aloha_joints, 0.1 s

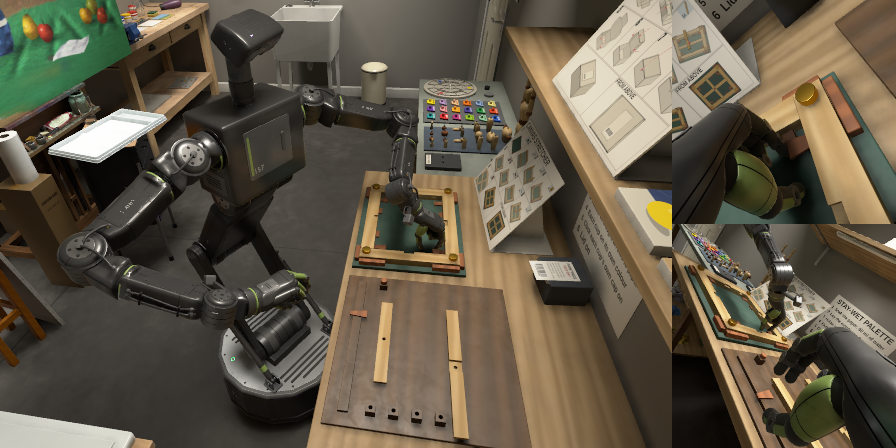R joints 40 77 -58 105 147 -52 -89, 383 -222 151, 8 50 -86, 14 85 51, 36, tips 15 22 124, 24 72 125, 6 72 125, -10 40 66, -22 39 59. L joints 66 50 -92 108 32 -84 106, 484 261 35, 0 0 -100, -79 -62 0, 18, tips 15 -23 125, 15 -70 125, 6 -43 74, -10 -41 66, -22 -39 60. Torso joints 443. Base. Camera 933 -697 926, -52 60 -61, 77 64 -3
[1.151, 0.867, -1.610, 1.889, 0.553, -1.471, 1.854, 0.19, 0.015, -0.023, 0.125, 0.015, -0.070, 0.125, 0.006, -0.043, 0.074, -0.010, -0.041, 0.066, -0.022, -0.039, 0.060, 0.707, 1.336, -1.016, 1.839, 2.564, -0.901, -1.555, 0.37, 0.015, 0.022, 0.124, 0.024, 0.072, 0.125, 0.006, 0.072, 0.125, -0.010, 0.040, 0.066, -0.022, 0.039, 0.059, 0.443, 0.000, 0.000, 0.000]

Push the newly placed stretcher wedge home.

[1.158, 0.886, -1.603, 1.915, 0.561, -1.481, 1.847, 0.19, 0.015, -0.024, 0.125, 0.015, -0.070, 0.125, 0.006, -0.043, 0.073, -0.010, -0.041, 0.065, -0.021, -0.039, 0.060, 0.707, 1.337, -1.015, 1.839, 2.565, -0.901, -1.555, 0.37, 0.015, 0.022, 0.124, 0.024, 0.073, 0.125, 0.006, 0.073, 0.125, -0.010, 0.040, 0.066, -0.021, 0.039, 0.059, 0.443, 0.000, 0.000, 0.000]
